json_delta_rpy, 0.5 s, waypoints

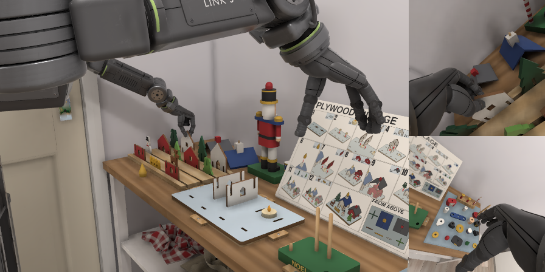R 500 -400 1117, 0 0 -100, 100 0 0, 81, tips 13 -10 103, 18 89 104, 3 90 105, -11 90 102, -24 88 86. L 449 581 855, 4 1 -100, -93 -36 -4, 1, tips 13 -33 104, 20 -47 105, 5 -47 105, -8 -34 53, -18 -33 48. Base. Camera 203 -954 1280, 19 94 -27, 98 -21 -4

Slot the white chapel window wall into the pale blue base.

{"right": {"position": {"x": -0.1, "y": 0.0, "z": 0.1}}, "left": {"position": {"x": 0.2, "y": -0.3, "z": 26.6}, "grip": 0.00, "thumb": {"thumb_x": 1.9, "thumb_y": -15.4, "thumb_z": -5.8}, "index": {"index_x": -2.1, "index_y": 7.5, "index_z": -3.0}, "middle": {"middle_x": -0.8, "middle_y": 7.4, "middle_z": -3.8}, "ring": {"ring_x": 0.0, "ring_y": 0.0, "ring_z": -2.0}, "little": {"little_x": 0.1, "little_y": -0.2, "little_z": -2.4}}}
